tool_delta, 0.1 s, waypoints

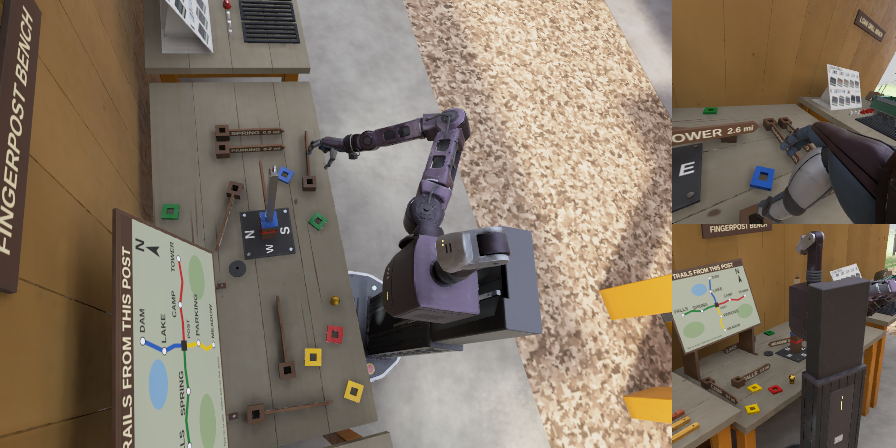R 168 1127 687, -40 85 -34, -79 -13 61, 63, tips 12 1 104, 20 77 105, 5 77 105, -8 34 56, -18 33 50. Base. Camera 1303, 19 91 36, 98 -20 0

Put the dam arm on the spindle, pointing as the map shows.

R500499500500500499501t500500500i500500500m500500500r500500500l501500500 B523490469
